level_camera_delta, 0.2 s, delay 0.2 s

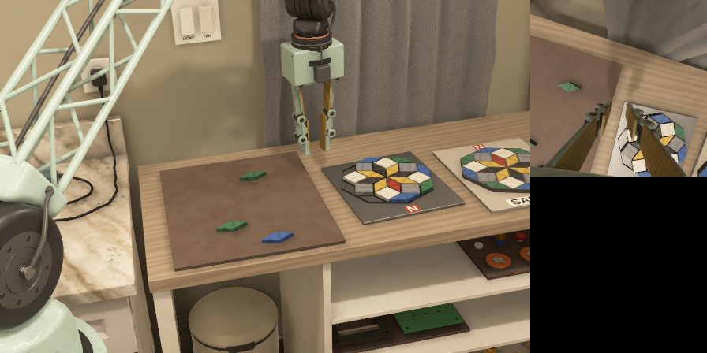R 75 709 1465, 1 100 1, 94 -1 35, 37. Camera 792, -3 48 88, 100 6 0

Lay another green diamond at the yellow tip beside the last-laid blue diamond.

R452500493500536501500
